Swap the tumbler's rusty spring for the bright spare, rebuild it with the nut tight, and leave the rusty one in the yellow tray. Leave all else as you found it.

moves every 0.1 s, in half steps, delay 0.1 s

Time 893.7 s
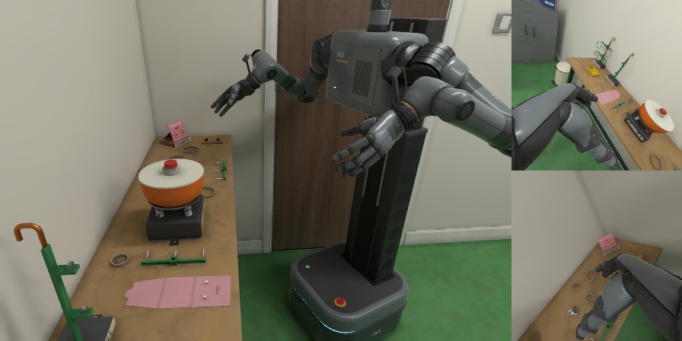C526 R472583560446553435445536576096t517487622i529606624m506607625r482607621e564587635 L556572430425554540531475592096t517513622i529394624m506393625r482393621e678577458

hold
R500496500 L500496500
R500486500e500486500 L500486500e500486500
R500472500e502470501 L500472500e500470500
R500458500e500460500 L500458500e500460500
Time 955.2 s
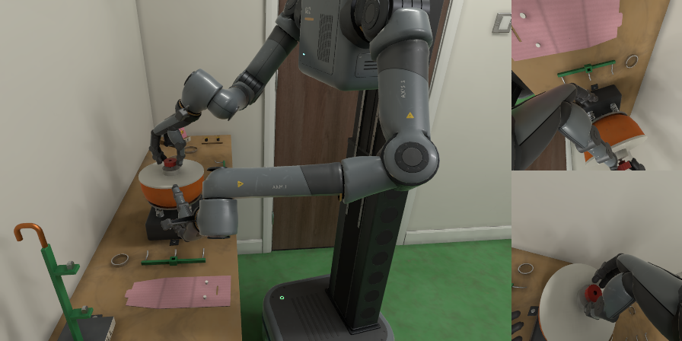C526 R447591452500600500407500537040t517518624i526575625m506575624r487540567e498560527 L457609419445491583502401490096t517513622i529394623m506393625r482393621e572561382

R500500500500498500500m500495500
Rt500505500i499493500m500495500
R499500502500498500500t500504500i499493500m500495500
R500500500500494500500t500499500i500496500m500495500
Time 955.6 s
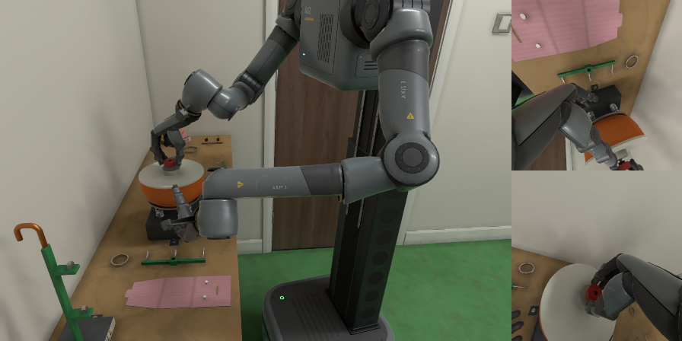C526 R447591452500600500407500536030t517523624i525569625m506570624r487540567e498560527 L457609419445490583502401490096t517513622i529394623m506393625r482393621e572561382

R500500500500490500500i500499499m500495500
R500502500500478500500t500502500i500496499m500500499
R502502501500460500500t500512498i499492498m500497499r500500499
R502500501500430500500t501520495i499488497m500494497r500500497e483484572
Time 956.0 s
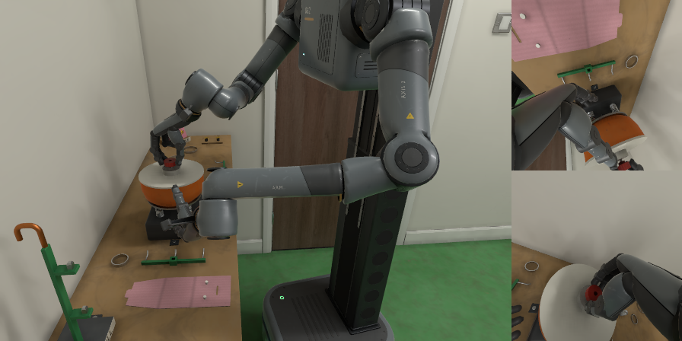C526 R447591452500600500403500524029t517522624i525567625m506567624r487540567e498560530 L456610418445490583502401490096t517513622i529394623m506393625r482393621e572561382

R502500501500404500500
R500500500498390499500t501519495i499488497m500492497r500500497
R500498500498388499500t502521494i499487496m500491497r500500497e472448592
R500498500498388499500t502523493i499486496m500490497r500500497
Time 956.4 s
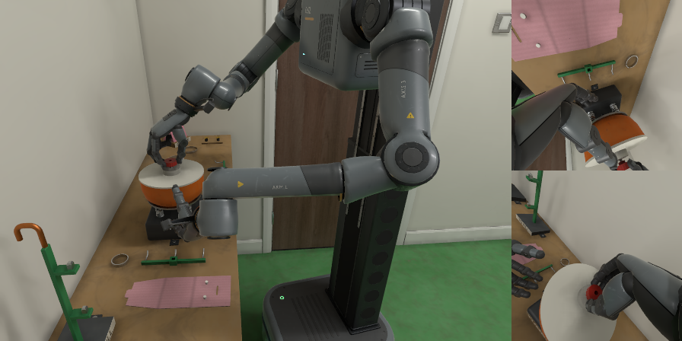C526 R447591452500600501411501455025t517525623i525566625m506566624r487540563e494555547 L457609419445490583502401490096t517513622i529394623m506393625r482393621e572561382

R500498500498390499500r500500497
R499498502498396499500r500500497
R499498502500400500500
R498498501500404500500m500490496r500501498
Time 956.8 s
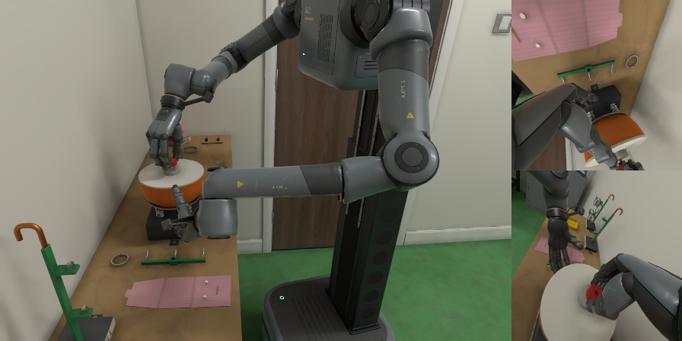C526 R447591452500600501469501405025t517525623i525566625m506566624r487540559e485540559 L456609419445490583502401490096t517513622i529394623m506393625r482393621e572561382

R496498501500404500500
R496496501500400500500
R496494499501394498500r500501499
R497494497501388498500
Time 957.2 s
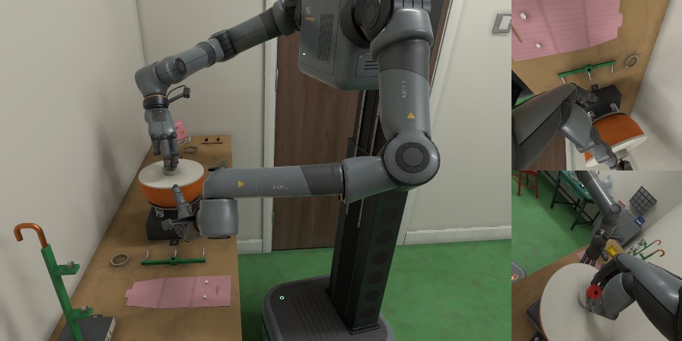C526 R447590452499600501541501409025t517525623i525567625m506566624r487541558e477529551 L457609419445490583502401490096t517513622i529394623m506393625r482393621e572561382

R499494498500386500500
R499494498500388500500
R499496498502388501500
R498496499502410499500
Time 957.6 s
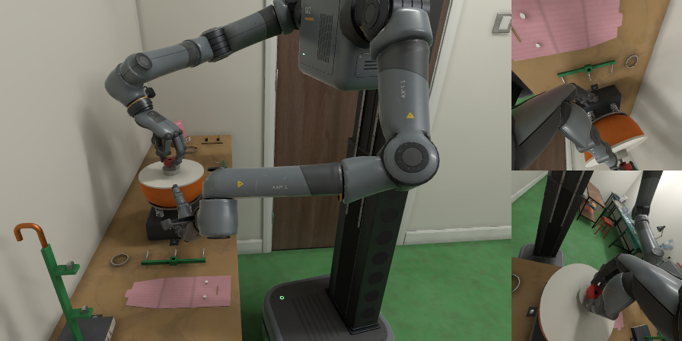C526 R447590452499600499595500469025t517525623i525567625m506566624r487542557e473526529 L457609419445491583502401490096t517513622i529394623m506393625r482393621e572561382

R498496499502452499500
hold
hold
hold
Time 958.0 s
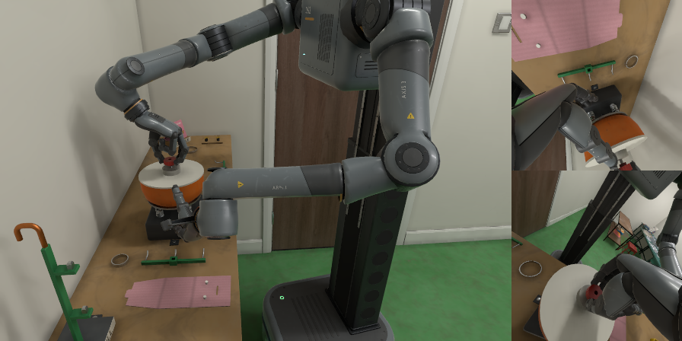C526 R447590452500600500600500500025t517525623i525567625m506566624r487542557e473524516 L457609419445490583502401490096t517513622i529394623m506393625r482393621e572561382

R501486498 L496498501
R501476498500502500500 L491498502
R496476499500512500500 L488496505
R493484504500526500500 L485494509
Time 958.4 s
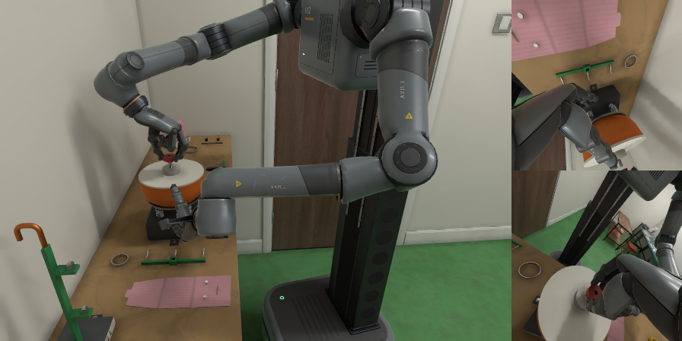C526 R447586451500600500600500499025t517525623i525566625m506566624r487542557e473523517 L455609419445490583502401490096t517513622i529394623m506393625r482393621e571561382

R488492505500544500500e493500542 L483492510
R484498506500562500500e494506556 L485494511
R482500506500572500500e497510567 L487496511
R482500506500574500500e502512573 L488496513
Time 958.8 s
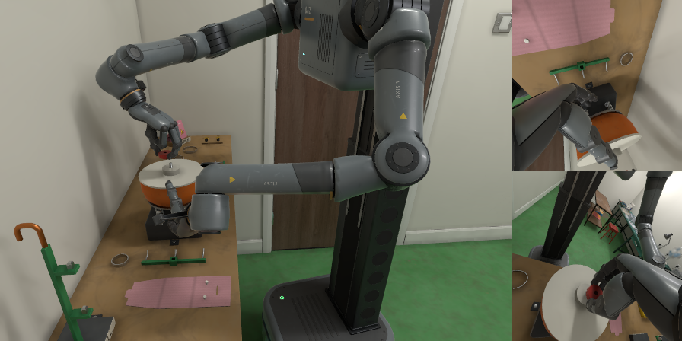C526 R444585452500600501593500462025t517525623i525566625m506566624r487542557e472523525 L452608421445490583502401490096t517513622i529394623m506393625r482393621e568561383

R482498506498574499500e504510573 L490496514
R482500506498574499500 L490498516
R481500508500574500500 L490498516
R480502507500574500500 L490498516
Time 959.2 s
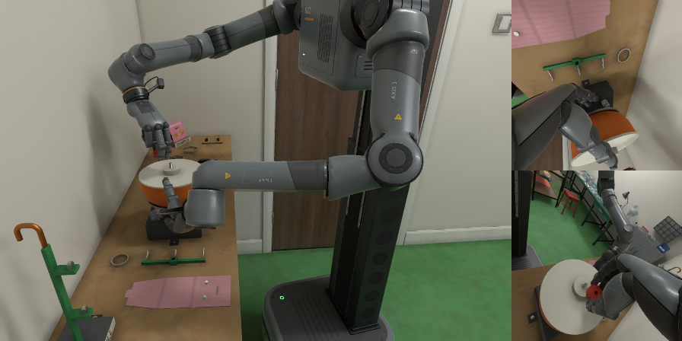C526 R440585453500600501559500419025t517525623i525566625m506566624r487542557e473525540 L450607424445490583502401490096t517513622i529394623m506393625r482393621e566562384

R480502505498574499500 L490498514
R483500504498574499500 L490498514
R484500504500572500500 L490498514
R486504505500566500500 L490498516
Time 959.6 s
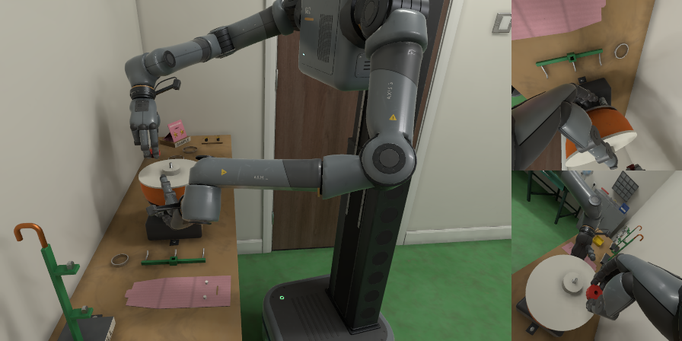C526 R435585455500600500507500400025t517525623i525566625m506566624r487542557e476527553 L447607427445490583502401490096t517513622i529394623m506393625r482393621e564562385

R489514503500550500500 L490498516
R491524502500532500500e508512508 L490498516
R496532499500516500500e506512502 L490498514
R500534500e505514497 L490498514
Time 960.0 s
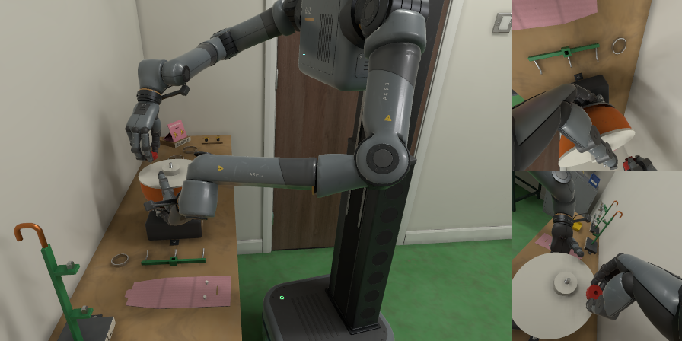C526 R433589455500600500475501403025t517525623i525566625m506566624r487542557e478528557 L445607431445490583502401490096t517513622i529394623m506393625r482393621e562563386

R502532501e505514495 L493498511
R500528500e505512495 L496500507
R500518500e503506497 L499500504
hold
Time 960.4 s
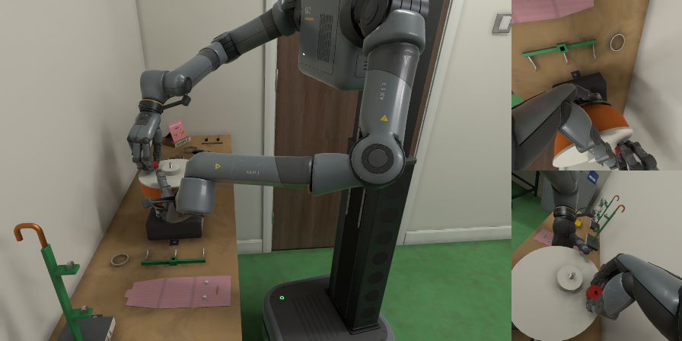C526 R433595455500600500474501403025t517525623i525566625m506566624r487542557e479531556 L444606433445490583502401489096t517513622i529394623m506393625r482393621e560563387

hold
Rt504522494r500501499
Rt503517496i499489497m500492497 Lt500498501i500502501m500503500r500503500
R500500500500502500500t501506499i500496499m500497499r500499500 Lt500496501i500504501m500505500r500505500
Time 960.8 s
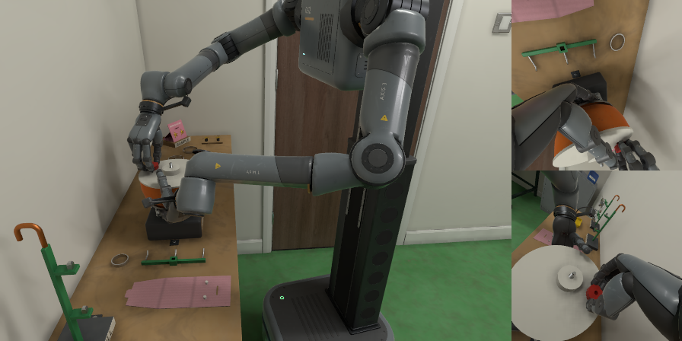C526 R433595455500600500474500403025t517525623i525566625m506566624r486543556e479531556 L444606433445490583502401490096t517513622i529394624m506393625r482393621e560563387

Rt499500500i500501500m500501500r500499501 Lm500505500r500505500
R500500500500504500500t499499500i500502500m500502500 L500498500t500496501i499505501m500505500r500505500
R500498500t500499500i500502500m500502500 Lt500492501i499506500m500505500r500505500
R500488500t500498500i500502500m500502500 Li500501500m500505500r500501500
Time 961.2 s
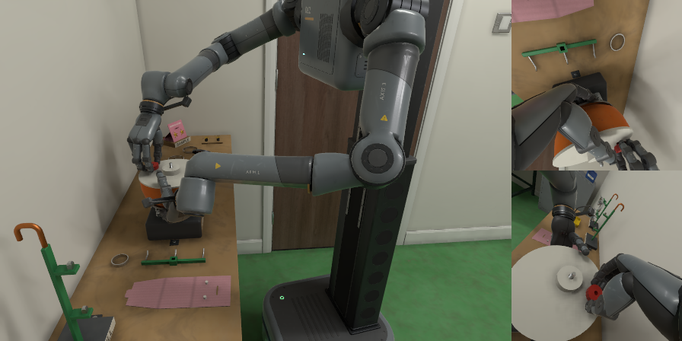C526 R433595455500600500472500404029t517523624i525568625m506568624r487542557e479532556 L444606433445490583502401490092t517508623i529399625m506399624r483399621e560563387

R500476500t500495499i501507499m500506500r500500501 Lm500499500r500499500
R498464501t500491499i501511499m500511500r500499505 Lt500497500m500499500
R493458504t500493500i501509500m500509500r500499505 Lt500497499
R479454509500502500500r500499506 Lt500497499
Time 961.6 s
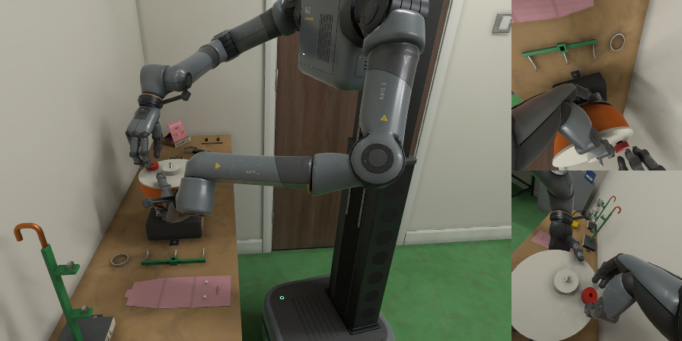C526 R432590455500600500472500404044t517516623i526577624m506577624r487541560e479530557 L444606433445490583502401490085t517500624i529399624m506399624r482398621e560563387

R473454516496508499500i500501500r500499505 L500498500t499496499
R496468530491522496500 Lt499494500
R532486543485536494500t500501500r500500502 Lt500493500
R553496549481544493500 L501496502t500493500
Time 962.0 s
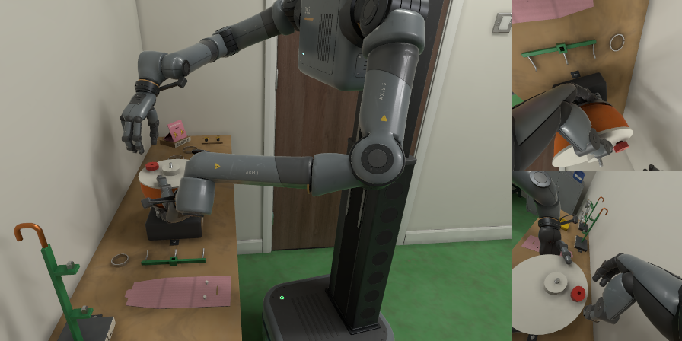C526 R430582460502600496461497408049t517514624i526579625m506579624r487540566e479527562 L443606432445490583502401489079t517495623i529399624m506399624r482398621e560563387

R562500547480546491500 Lt500493500
R565504546480544491500 Lt500492500
R563506543482544491500 Lt500497500i500502500
R563506543482546491500 Lt501488500i499508502m500505501r500503501
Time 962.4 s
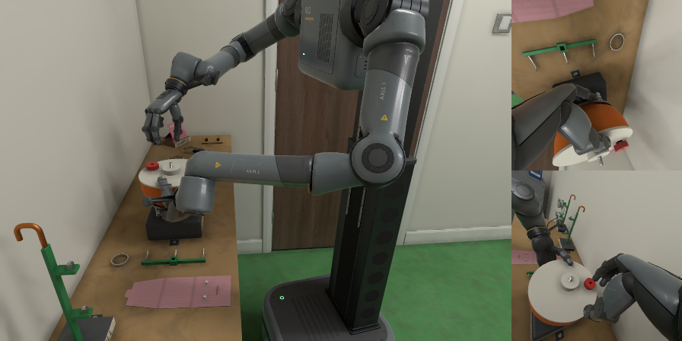C526 R443582470503598480433488427048t517515623i526579624m506579624r487540566e493533577 L444606433445490583502401490073t517488623i529398624m506398624r482397621e560563387

R563506545482546491500 Lt502475496i499517503m500510501r500505501
R562506547481546493500e601536541 Lt503461490i498525503m500514501r500507501
R563504545481544493500 L502496501t504458487i498527502m500515500r500508501
R563504545482544491500 Lt504457486i498527501m500516499
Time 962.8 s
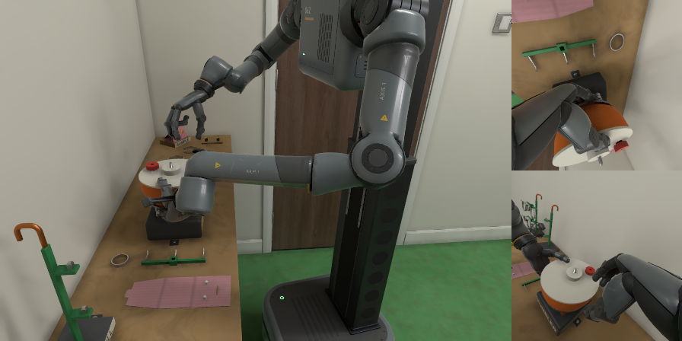C526 R456583479499594466412484455048t517515623i527579624m506579624r487540566e513542587 L444606433445490583502401490070t516486624i528401625m506399625r482398621e560563387

R563506543482544491500 Li498527501m500517500
R556506539483542494500 L500498500500500500500i498527501
R549504535485536494500 L500496500i498527501r500508501
R537504526489526495500 L500492500
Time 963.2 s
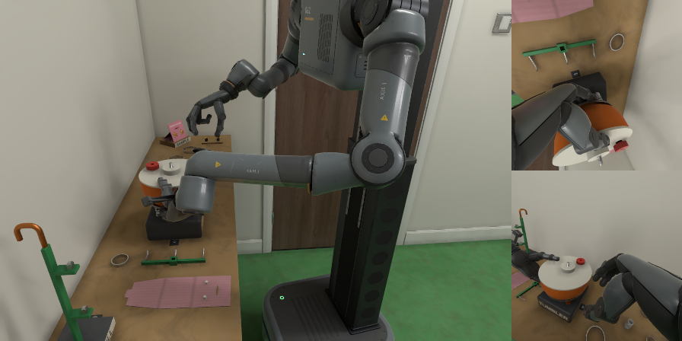C526 R469584487492589455402485487048t517515623i527579624m506579624r487540566e539548591 L444606433445491583502401490069t516486623i528401624m506399624r482398621e560563387

R523504516493516496500 L500488500
R511502507496508499500 L499484502t505458487m500517500
R505502503500504500500 L499484502r500509502
Lt506458487
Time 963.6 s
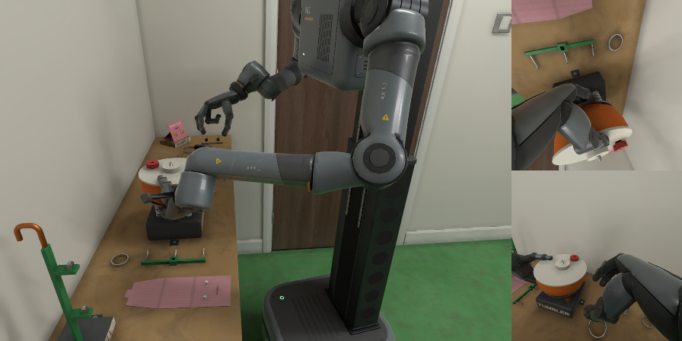C526 R473584490489587452401486498048t517515623i527579624m506579624r487540566e552549590 L444604433445491583502400491069t515485623i528401624m506399624r482398621e561563386

R502500501
hold
hold
hold
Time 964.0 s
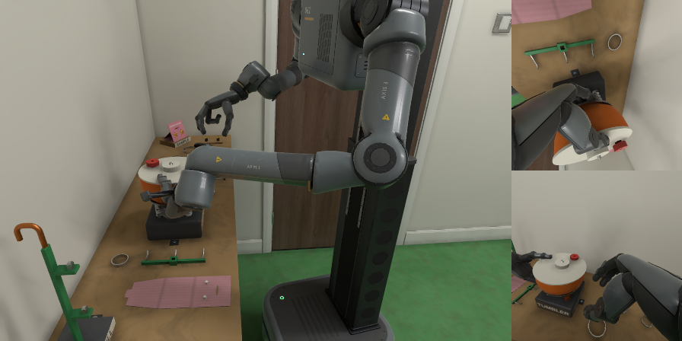C526 R473584490489587452401486498048t517515623i527579624m506579624r487540566e552550589 L444603433445491583502400491069t516485623i528401624m506399624r482398621e561562386

Rt500496501i500504501m500494498 Lr500509502
Rt500488501i501513502m500480488 Lt507458487r500509502
Rt500479500i502520501m500468469 Lr500508501
Rt501478498i502519499m500474461 Lr500508501
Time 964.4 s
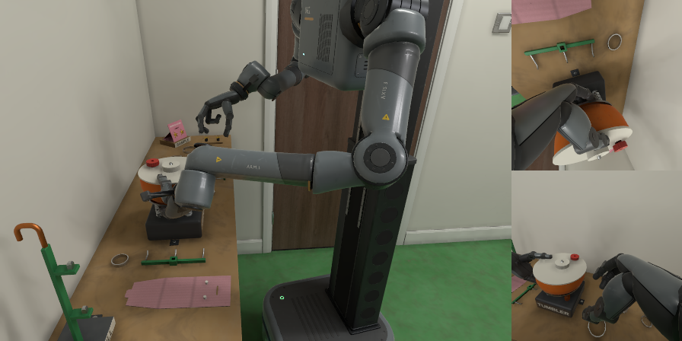C526 R473584490489587452401486498054t517507625i527589626m506565616r487540566e552550589 L444603433445491583502400491069t516485623i528401624m506399624r482398621e561562386

Rt500484497i501512497m500486469 Lr500508501
Li498528502r500508501
Rt500497499m500498493 Lr500508501
Rm500500495 Lr500508501
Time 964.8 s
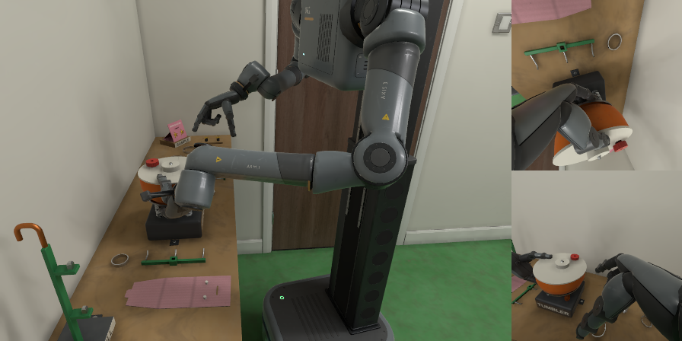C526 R473584490489587452401486498070t517488622i529605624m506544580r487540566e552550589 L444603433445491583502400491069t517485623i528400624m506399624r482398621e561562386

Rm500500496 Lr500509502
Rt500502501i499494502 L502496501r500509502
R501508498498504499500t500507502i499488502 L502488501504500501500r500509502
R499518496494512498500t500511502i499485501e513518483 L500480500506500502500r500508501
